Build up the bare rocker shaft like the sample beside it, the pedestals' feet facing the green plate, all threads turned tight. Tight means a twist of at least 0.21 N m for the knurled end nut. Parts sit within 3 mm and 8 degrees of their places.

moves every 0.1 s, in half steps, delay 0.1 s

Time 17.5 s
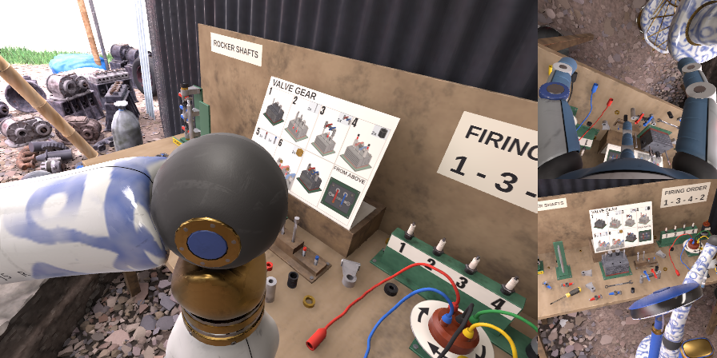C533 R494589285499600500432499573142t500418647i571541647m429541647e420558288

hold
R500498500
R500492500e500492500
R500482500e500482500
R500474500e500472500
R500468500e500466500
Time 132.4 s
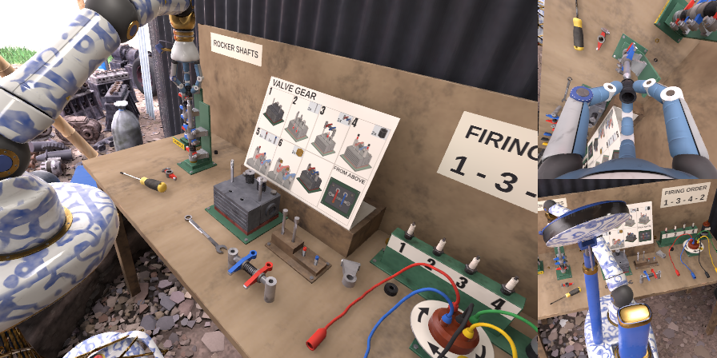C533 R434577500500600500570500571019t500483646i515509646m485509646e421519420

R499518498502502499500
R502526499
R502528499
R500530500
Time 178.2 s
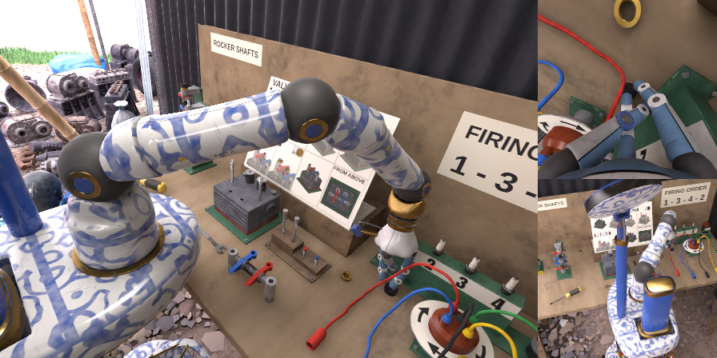C533 R580644371501598481575512566030t500534630i513513655m485507655e516539358

hold
R499506498
Rm500502501
R499506506506496501500
R499506513510494501500
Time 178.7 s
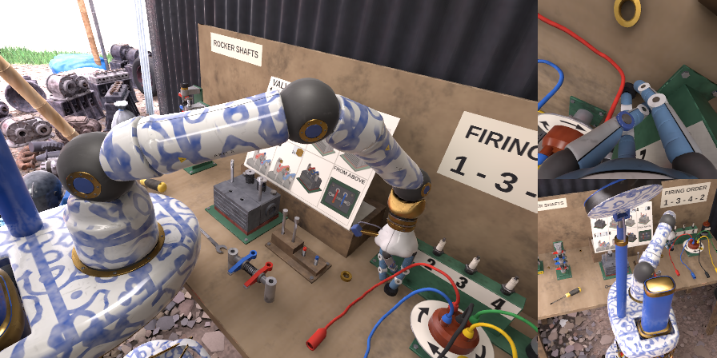C533 R580644371501598481574512566029t500534630i513513655m485506655e516539358

R496504519512494500500m500504500
R492504524513496499500m501506500
R488504526514498500500m503506500
R486502523513502501500m501508500
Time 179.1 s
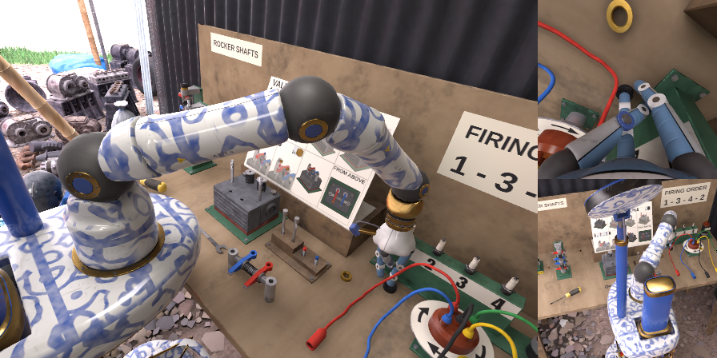C533 R579645375502599489572506569029t500534630i513513655m485504655e515537356

R484502522511504502500
R480502520510506501500m499507500
R478502517508508502500m498506500
R475502516509510503500m497506500
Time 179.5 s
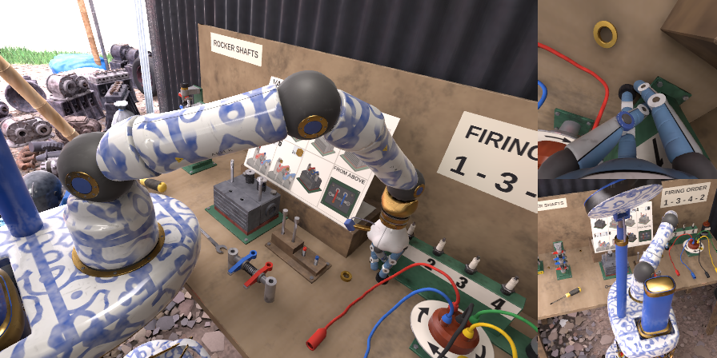C533 R575645379502600496574501567028t500534630i513513655m488508655e514534354

R474502515509510503500m496505500
R473500510508510505500m495504500
R474498507506510506500m494503500
R478492507506510506500m493502500
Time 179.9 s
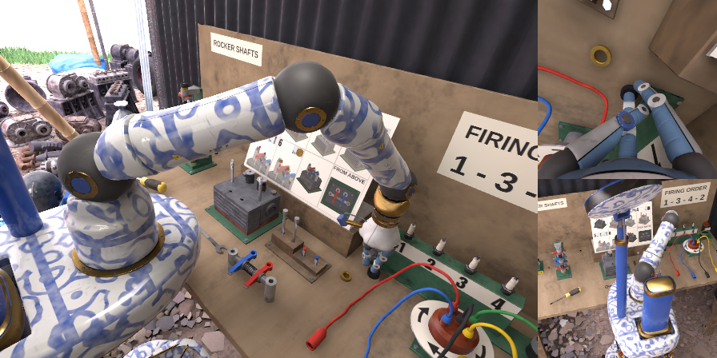C533 R570644382499600501579500561029t500534630i513513655m488511655e513531353

R486476504m492502500
R496462500m490503500e489480486
R500466500m494501501e492484488
R502478499m501497500
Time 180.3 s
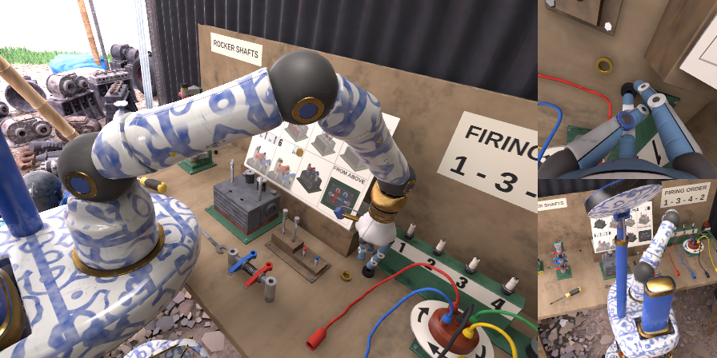C533 R568639382498600503581500558033t500534630i513513655m482511656e511527350

R501490502
hold
hold
hold
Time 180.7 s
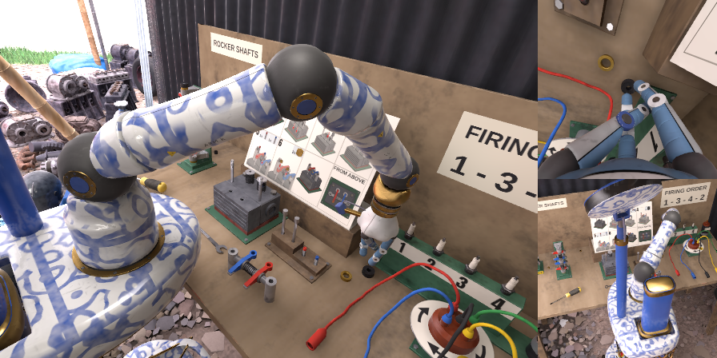C533 R568637382498600503581500558031t500534630i513513655m484508656e511527350

hold
R495478496
R487454491500498500500
R470440483499492498500
R459442477495488496500
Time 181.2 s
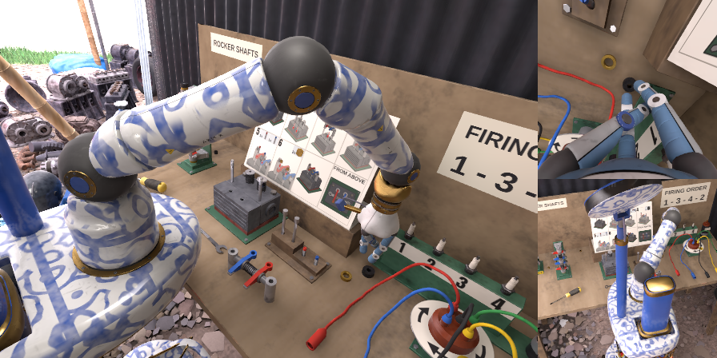C533 R566631381498600503580500560030t500534630i513513655m484508656e507520349

R463458476496488498500
R473476484497492499500
hold
R497498499
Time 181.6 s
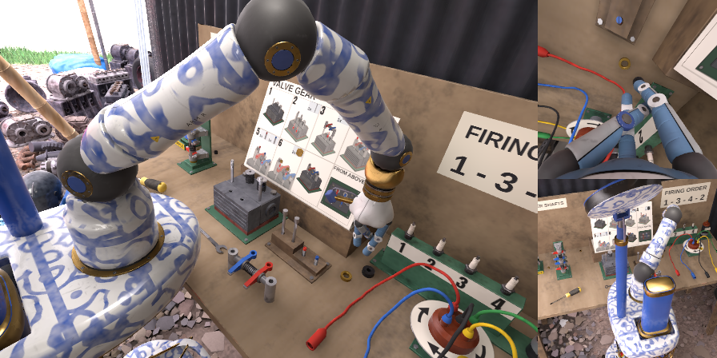C533 R559623377500600501576499565030t500534630i513513655m484508656e501512347

R500500500
hold
Rt500499501i500500501
Rt500485512i509504502m492505501
Rt500454524i522510501m479512501
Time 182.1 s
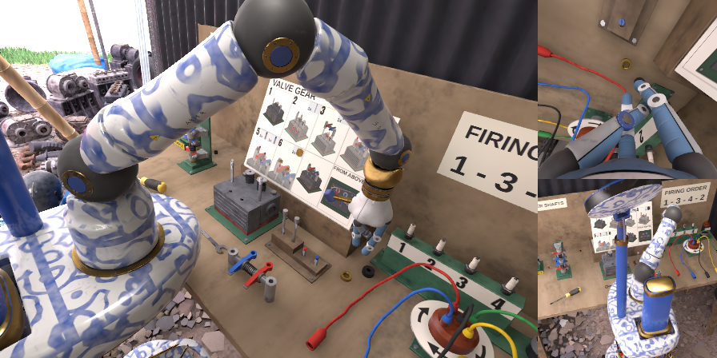C533 R559623377500600500576500565031t500533631i514513656m484508656e501512347

Rt500424524i540519497m461523497
Rt500405507i547523492m455527492
Rt500432496
Ri521511493m479512493
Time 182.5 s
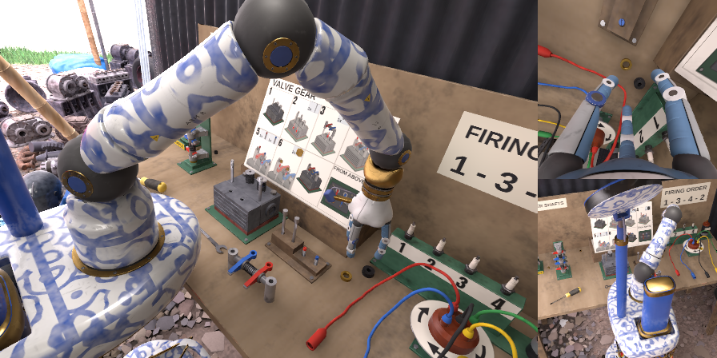C533 R559624377500600500576500565106t500444656i555533653m445532653e501512347

Rt500488495i511506495m489506495
Rt500492496
Rt500497497i501500498m499501498
R499502498t500505498i494496499m506497499
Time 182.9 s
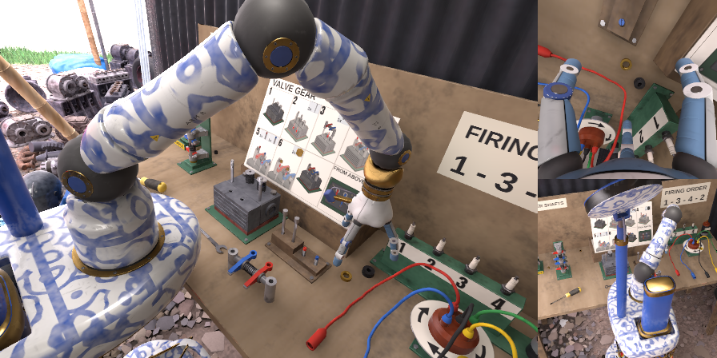C533 R559624377500600500576500565142t500420648i570541647m430540647e501512347

R499504498t500512499i491494499m510495499
R497506499t500512500i491495500m510495500
R497506499t500509500i490495500m510494500
R496508498t500505500i490494500m510494500
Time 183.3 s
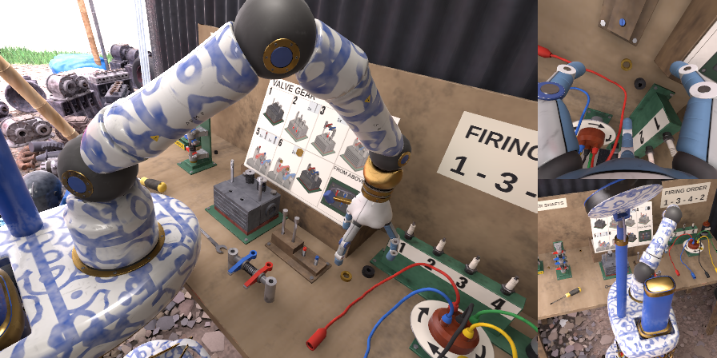C533 R559624377500600500576500565121t500432647i560534647m440535647e501513347

R496508498t500504500i490494500m510494500
R496508498t500505500i490494500m510494500
R496508498t500507500i490494500m510494500
R496510498t500508500i490494500m510494500
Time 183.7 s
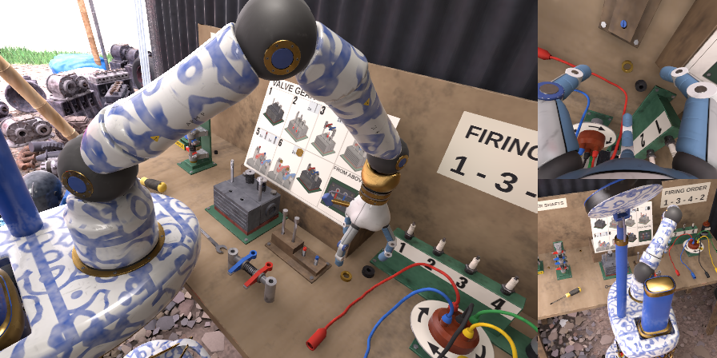C533 R558626376500600500576500565098t500439647i548527647m453527647e502513347

R498510497t500508500i490494497m510494497
R499510498t500508500i490494493m510494493
R496508498t500508500i490494489m510494489
R496508498t500509499i489494489m510494489
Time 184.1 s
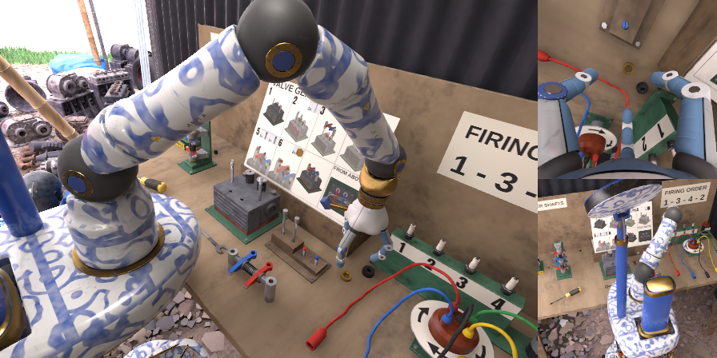C533 R558628376500600500576500565071t500449647i534520642m466520642e502514347

R496510498t500511493i496498494m504498494
R497512499500498500500t500512490i497498496m503498496
R497512499t500513487i498499498m502499498
R497510499t500510495
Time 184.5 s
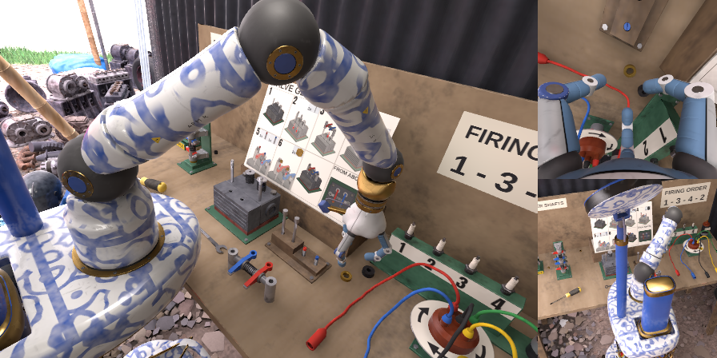C533 R557631375500600500575500566050t500463639i527516633m473516633e503515347

R496510498t500505501i491495496m509495496
R497512499t500497502i499500500m501500500
R499512498t500500497
R499512498t500501496i502501501m498501501
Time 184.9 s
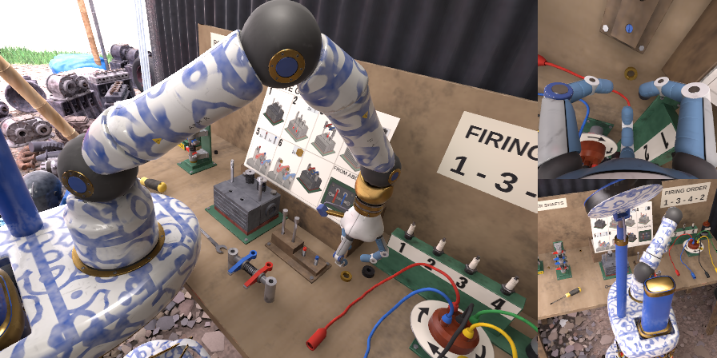C533 R556633375500600500575500566040t500468637i523513631m477513631e504516347

R497512499t500504497i495497497m506497497
R498512501t500499500i501500501m499500501
R500510500t500503498i498499499m502499499
R500510500t500500499i504502502m496502502
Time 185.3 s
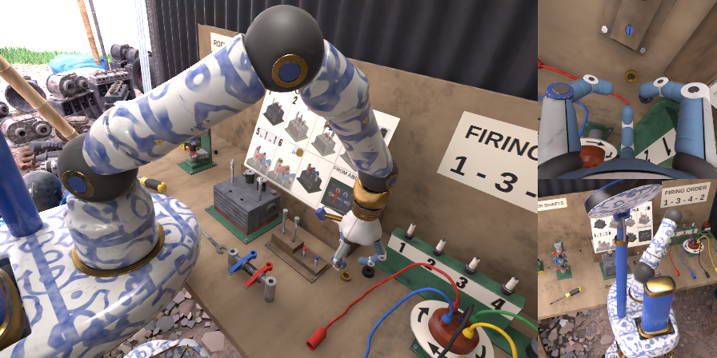C533 R556636375500600500575500566038t500470633i522513631m478513631e504517347

R500512500
R501512502t500499501
R502512503
R502510503
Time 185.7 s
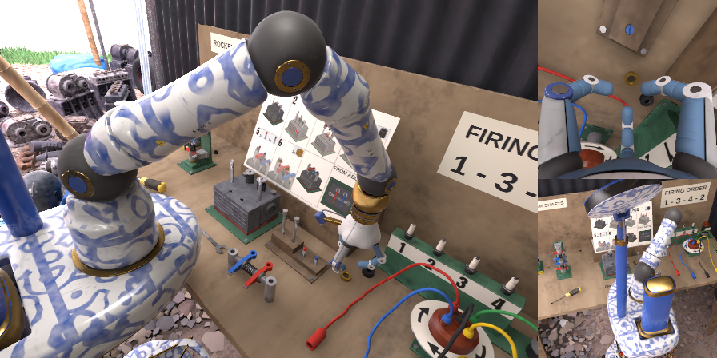C533 R556638375500600500575500566042t500471632i525514633m475514633e506519348

R503508505
R503508505
R503508505
R503506505
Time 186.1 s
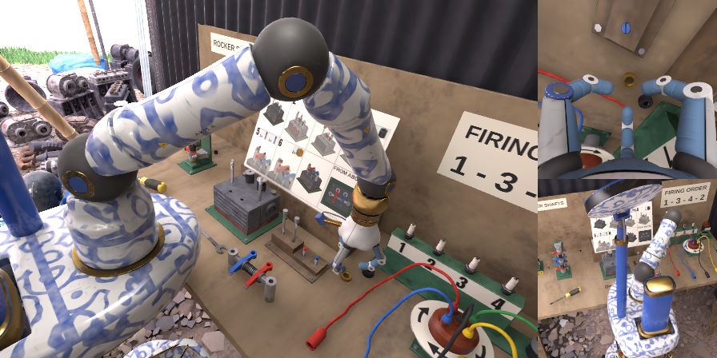C533 R557640376500600500575500566042t500470633i525515633m475515633e507520348

R505502504
hold
hold
R500500500
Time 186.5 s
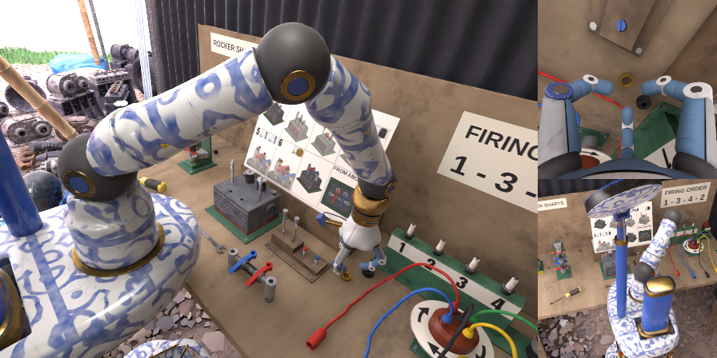C533 R558641377500600500575500566042t500470633i525515633m475515633e507521349

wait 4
R500514500
R499530498
R499540498
R500542500
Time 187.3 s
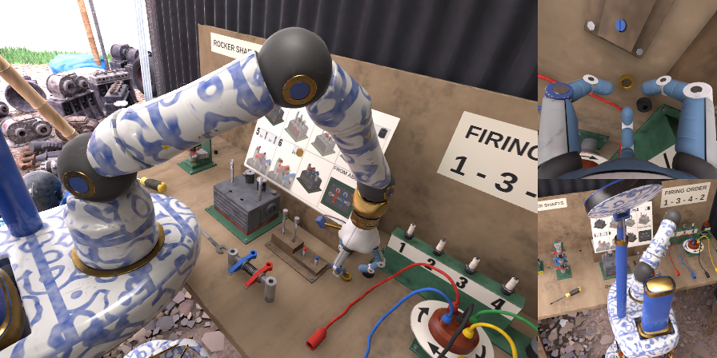C533 R558645377500600500575500566042t500471633i525515633m475515633e509524349

R500538500
R500530500499500498500
R500520500
R500512500
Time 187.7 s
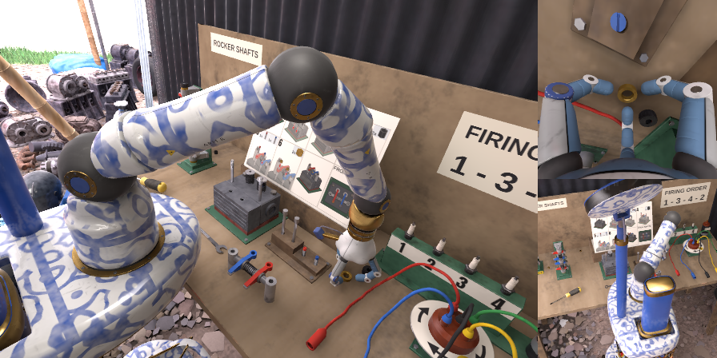C533 R558653377500600500575500566042t500471633i525515633m475515633e511528351

hold
hold
Rt500506500i496498500m504498500
hold
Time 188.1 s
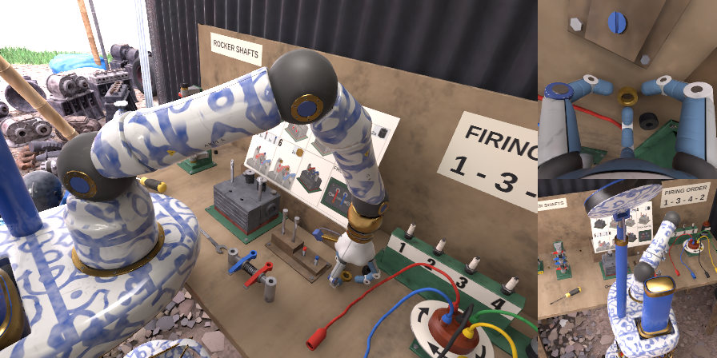C533 R558653377500600500575500566041t500472632i525514632m476514632e511528351

Rm504498500
Rt500503501i496498501m504498501
Rm503498501
Rt500502501i496498501m504498501
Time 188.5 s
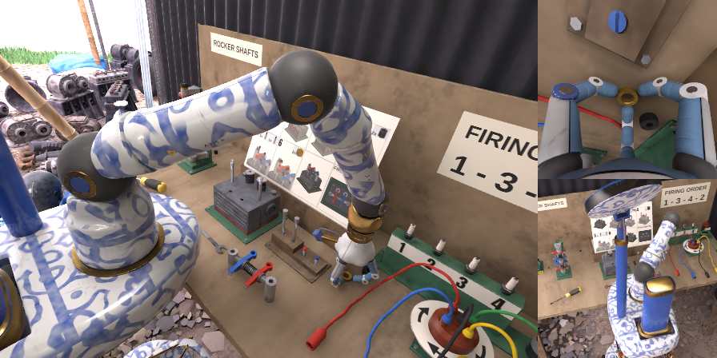C533 R558653377500600500575500566030t500477632i520512632m480512632e511528351

Rt500503500i496498500m504497500
Rt500503500i496498500m504497500
Rt500499500i500500501m500499500
Rt500503498i494497496m506496496
Rt500508495i487493492m513493491
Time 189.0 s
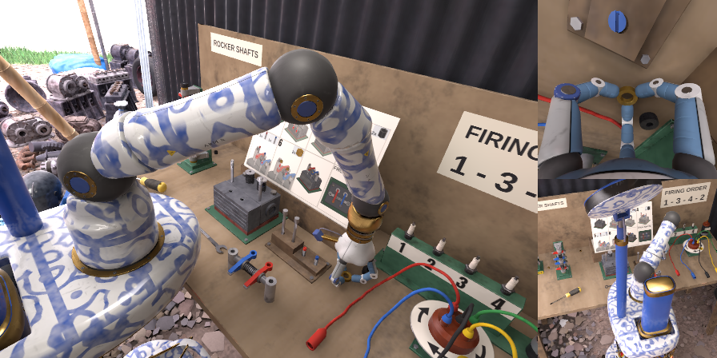C533 R558653377500600500575500566025t500479632i518510632m483510632e511528351

Rt500512493i483491488m517491488
hold
hold
R497484499e494490490
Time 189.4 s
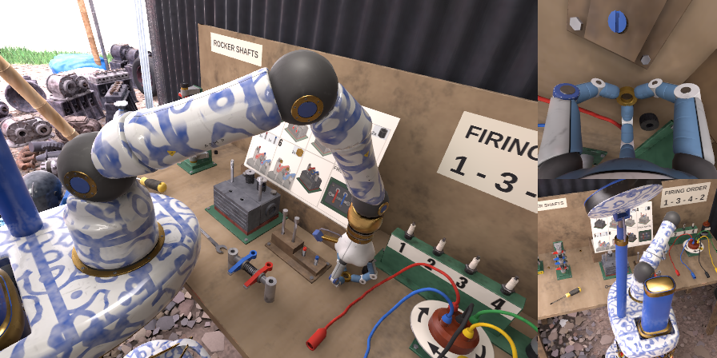C533 R558653377500600500575500566023t500480631i517509631m484509631e512528351

R492462498
R476428499
R457404506
R442396528
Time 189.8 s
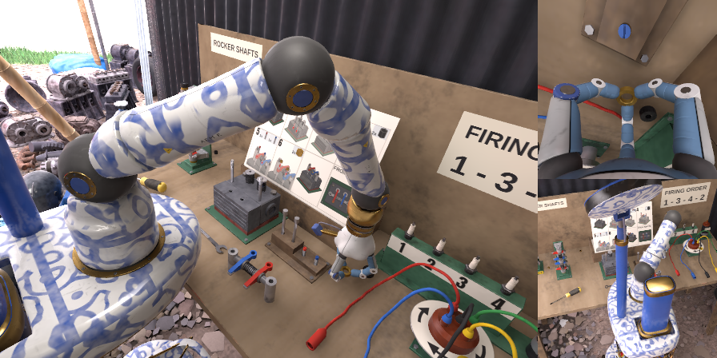C533 R554643377501600500575500566022t500480631i517509631m484509631e505517349

R434402549
R430414569
R428424580
R424432589e447454529
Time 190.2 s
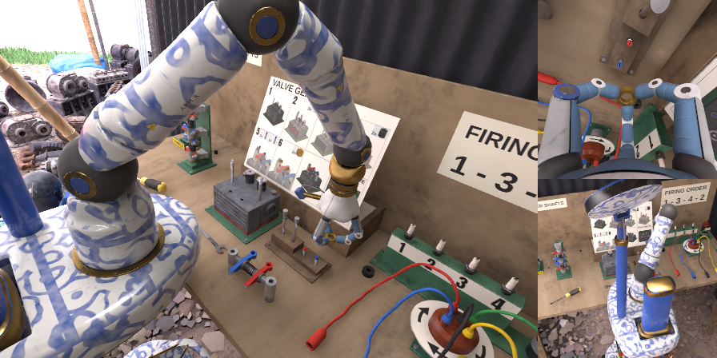C533 R540623387501600500575499566022t500480631i517509631m484509631e491502355

R422438593501498502500e450462530
R423444595
R422450597502498503500
R421454598
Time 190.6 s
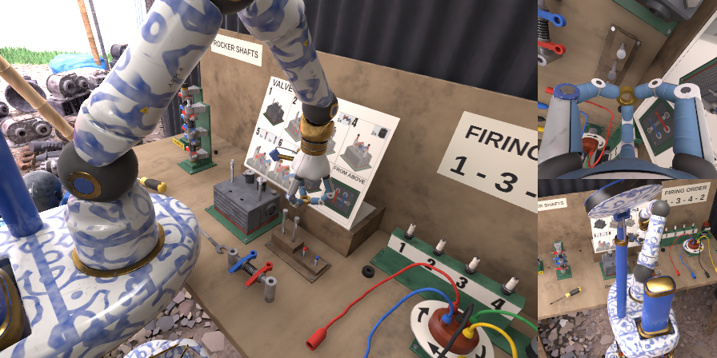C533 R524611407501600500575499566022t500480631i517509631m484509631e481495362

R420456597501498502500
R418458595
R417460596501498502500
R417462596
